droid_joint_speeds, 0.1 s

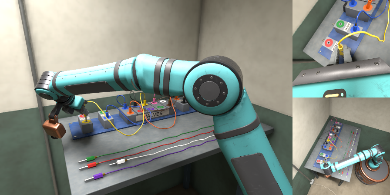R joints -35 25 77 -44 79 -83, 846 355 106, 42 -54 -73, -80 -61 -1, 14. Base. Camera 8 513 452, 82 -47 -32, -50 -87 0

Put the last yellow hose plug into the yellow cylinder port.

[0.01, 0.02, 0.09, -0.02, -0.08, 0.07, 1.00, 0.000, 0.000, 0.00]
